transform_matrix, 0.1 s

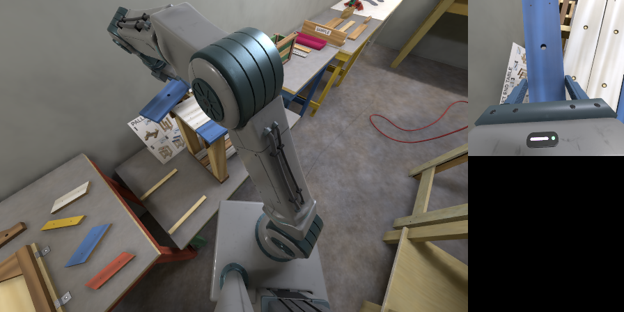R 532 386 471, 50 -15 -85, -39 -92 -7, 76. Base. Camera -7 154 819, 53 3 -85, 5 -100 0
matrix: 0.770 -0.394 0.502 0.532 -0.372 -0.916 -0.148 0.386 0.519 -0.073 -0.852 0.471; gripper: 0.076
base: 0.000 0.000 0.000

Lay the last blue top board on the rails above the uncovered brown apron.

matrix: 0.737 -0.528 0.422 0.581 -0.482 -0.848 -0.220 0.359 0.474 -0.042 -0.880 0.465; gripper: 0.066
